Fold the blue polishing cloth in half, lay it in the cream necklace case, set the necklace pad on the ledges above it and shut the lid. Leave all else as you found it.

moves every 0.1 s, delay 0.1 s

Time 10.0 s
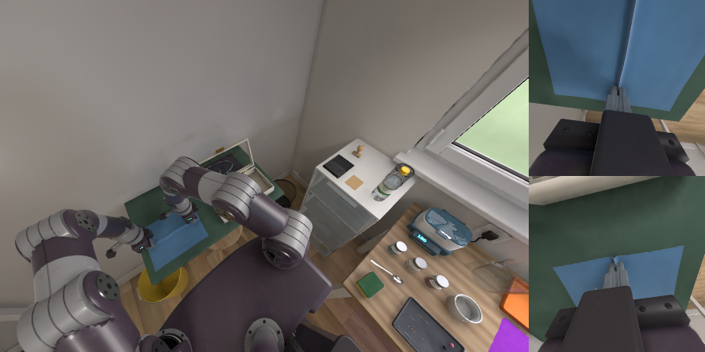C555 R413711332500600500561500421002e448596315 L373711301500600500561500421002e396593275

hold
hold
R502489499 L502489498
R502475500 L502475498
R502462501 L502462500
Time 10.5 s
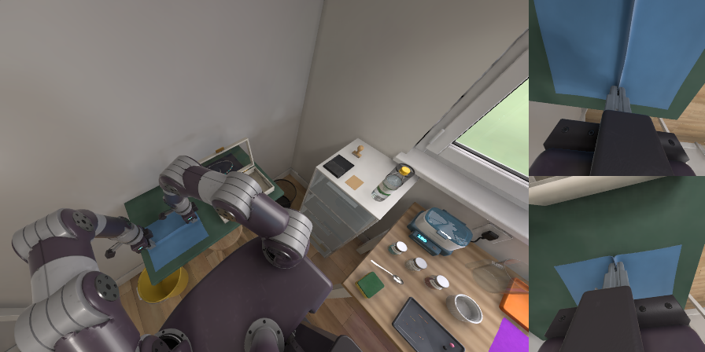C555 R413708331499600500561500421002e449594315 L373709300500600500561500421002e397592275

R504456501 L504456501
R507453504501501500500 L507453504501500500500
R510451508502500501500 L511451507502500501500
R515450513503500502500 L516450512502500502500
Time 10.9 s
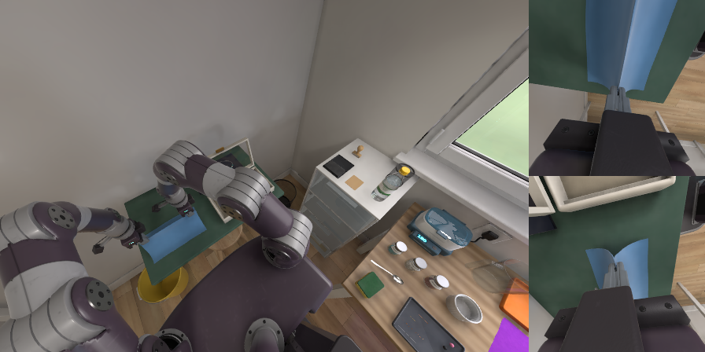C555 R415691333498600501561502420002e453580314 L375691301499600502561502421002e400578272

R520451517503499502500 L520451516503500502500
R526459524504499502500 L527459522503500502500
R532468529504500502500 L533467529504499503500
R537481534504500503500 L537481533504499503500
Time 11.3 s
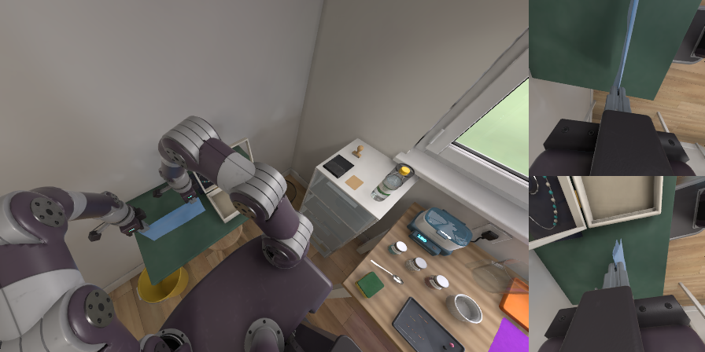C555 R421674340494600505561508421002e464564314 L382674308496600506561507421002e411563269

R540491537505500503500 L540491536505500503500
R542497538505500502500 L542497538505500503500
R542499538505500502500 L542499538505500503500
R542499538505500503500 L542499538505500503500
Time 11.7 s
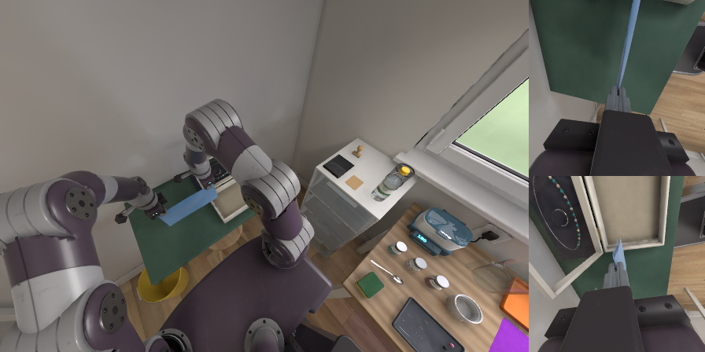C555 R437669354490599511561515422002e476558319 L397669322491599511561515422002e422561273

R542499537505500503500 L542499537505501503500
R543499538505500503500 L542500537505501503500
R542500537505500502500 L541500537505500503500
R541500538505501502500 L542500538505500503500
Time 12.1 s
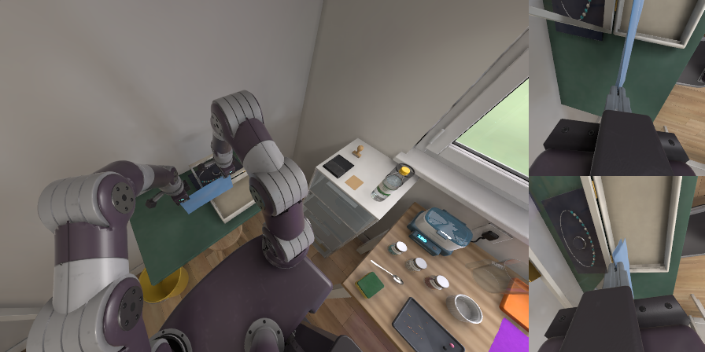C555 R456669372484597517560523423002e486557326 L416669340486597518560523423002e433564280

R540501539504501502500 L540500538504500502500
R539502539503500501500 L539502539503500501500
R537503538 L536503538503500501500
R529503532502500500500 L529503532
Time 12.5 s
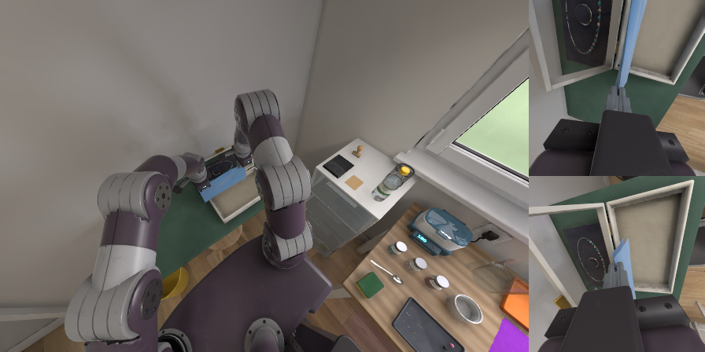C555 R471669389481596521559528424002e496560333 L432670357483596521559528424002e443572287

R520502523 L519502523
R511501511 L510501512
R504499503
hold
